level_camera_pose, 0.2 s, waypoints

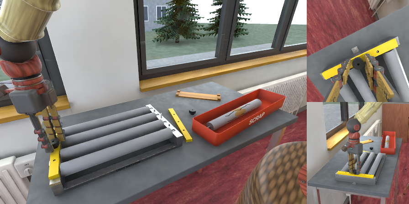R -313 321 384, -1 100 1, -5 -1 100, 37. Camera 1254, -1 46 89, 100 3 0
R422580346499600501495499600037

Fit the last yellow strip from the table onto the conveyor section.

R422580346500600501496499600042
